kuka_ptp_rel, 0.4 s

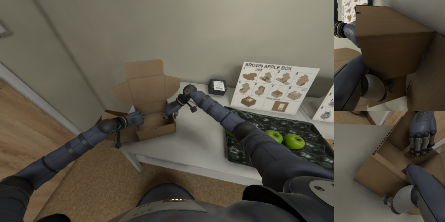R joints 48 25 -51 77 82 -79 -64, 533 -84 30, 1 -1 -100, -15 99 -1, 7, tips 15 38 122, 21 60 124, 4 60 124, -12 62 120, -27 61 109. L joints 31 45 -55 110 39 -34 -47, 548 117 49, 73 3 -68, -4 100 0, 0, tips 8 -39 123, 20 -55 126, 4 -52 125, -12 -50 121, -28 -49 109. Torso joints 661. Camera 124 -9 608, 64 -7 -77, -12 -99 0

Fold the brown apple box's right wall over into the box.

R: GRIP(0.4)
R: SET_thumb({thumb_x 1.1, thumb_y 3.4, thumb_z -3.0})
R: SET_index({index_x -0.3, index_y -2.6, index_z -1.2})
R: SET_middle({middle_x -0.3, middle_y -1.1, middle_z -0.6})
R: SET_ring({ring_x 0.0, ring_y -1.5, ring_z 0.0})
L: SET_little({little_x -1.6, little_y -0.6, little_z 0.2})
